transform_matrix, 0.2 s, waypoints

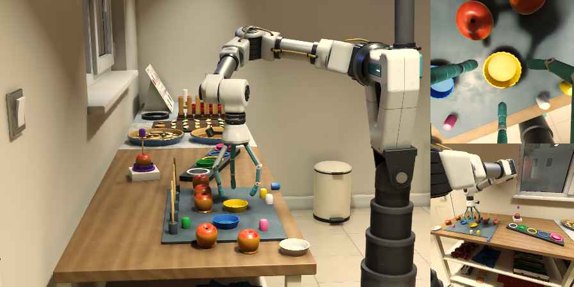R 461 -31 870, 0 0 -100, -83 -56 0, 88, tips 0 -50 199, 43 25 199, -43 25 199. Base. Camera 572 1597 1379, -3 -98 -22, -100 3 -1
matrix: 0.561 -0.828 -0.001 0.461 -0.828 -0.561 -0.002 -0.031 0.001 0.002 -1.000 0.870; gripper: 0.088; thumb: 0.000 -0.050 0.199; index: 0.043 0.025 0.199; middle: -0.043 0.025 0.199
base: 0.000 0.000 0.000

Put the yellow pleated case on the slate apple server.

matrix: 0.562 -0.827 -0.001 0.461 -0.827 -0.562 -0.002 -0.032 0.001 0.002 -1.000 0.869; index: 0.044 0.025 0.199; middle: -0.044 0.025 0.199
